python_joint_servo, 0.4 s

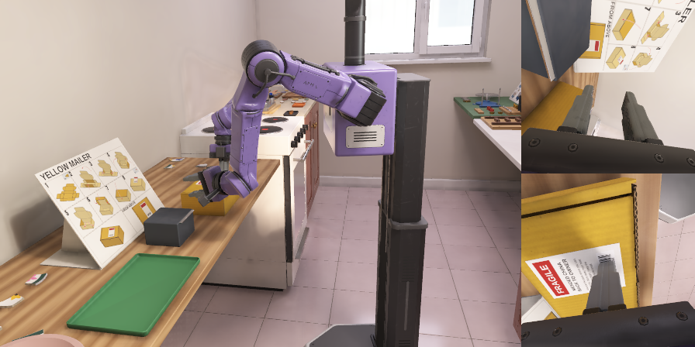R joints 102 41 58 105 -66 -62 -4, 488 -129 930, 5 20 -98, -98 20 -1, 0. L joints 121 19 8 117 -66 72 -113, 556 134 994, 78 -58 -23, 25 -5 97, 40. Torso joints 826. Base. Camera 291 1451 1439, 4 -95 -30, -100 -3 -5
right.servo_j([1.779, 0.723, 1.015, 1.827, -1.146, -1.090, -0.066])
right.gripper.move(0.000)
left.servo_j([2.119, 0.338, 0.147, 2.039, -1.148, 1.252, -1.970])
left.gripper.move(0.040)
torso.move(0.826)
base.move(0.000, 0.000, 0.000)

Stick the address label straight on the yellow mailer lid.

right.servo_j([1.871, 0.775, 1.022, 1.870, -1.050, -1.172, -0.074])
right.gripper.move(0.015)
left.servo_j([2.121, 0.338, 0.147, 2.043, -1.146, 1.255, -1.974])
